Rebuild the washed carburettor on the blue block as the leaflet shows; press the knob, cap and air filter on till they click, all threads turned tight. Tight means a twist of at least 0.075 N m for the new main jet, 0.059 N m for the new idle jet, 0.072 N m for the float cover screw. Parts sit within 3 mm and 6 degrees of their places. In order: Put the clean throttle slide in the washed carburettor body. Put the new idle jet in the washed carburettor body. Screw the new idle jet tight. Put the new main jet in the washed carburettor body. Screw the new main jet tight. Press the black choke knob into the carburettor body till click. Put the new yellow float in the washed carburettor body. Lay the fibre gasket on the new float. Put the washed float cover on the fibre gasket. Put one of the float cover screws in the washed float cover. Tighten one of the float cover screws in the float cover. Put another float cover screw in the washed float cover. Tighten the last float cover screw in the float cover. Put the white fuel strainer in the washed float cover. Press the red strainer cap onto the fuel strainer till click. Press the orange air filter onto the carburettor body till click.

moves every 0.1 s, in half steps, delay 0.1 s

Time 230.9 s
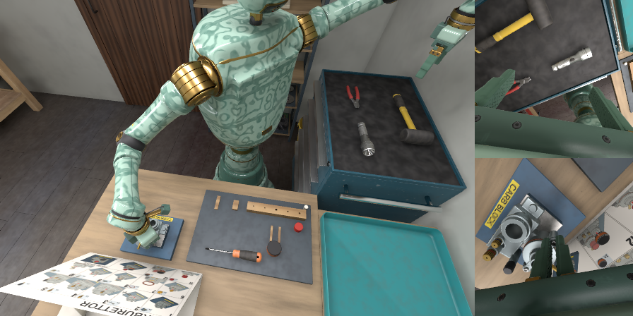C553 R429692309500600500556500417008e407647378 L649601412500600499425500434110e629565479

R498500500500604502500
R498500500500602500500e492488499
R498500500500602500500
R498500500500602500500e492490497
R498500500500602500500
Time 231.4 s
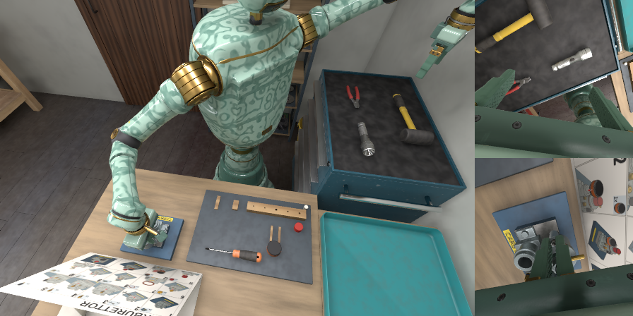C553 R429692309499600500461500408008e405644378 L649601412500600499425500434110e629565479

R498498498500602500500e494490497
R498498498500604500500
R498498498500604500500
R498498498500602500500e494490497
R498498498500602502500
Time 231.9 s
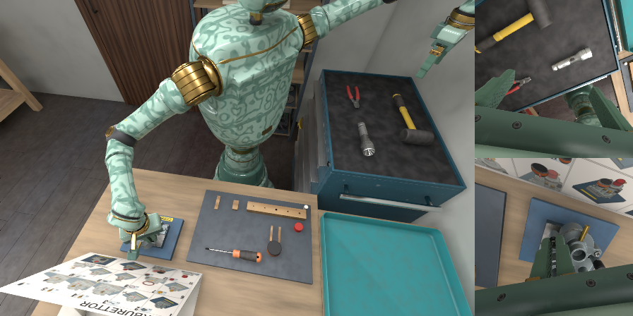C553 R429692309500600501402500482008e403641377 L649601412500600499425500434110e629565479

R498498498498604502500
R498498498498602500500e496492500
R498498498498602500500
R498498498498602500500
R498498498500602500500e496494498
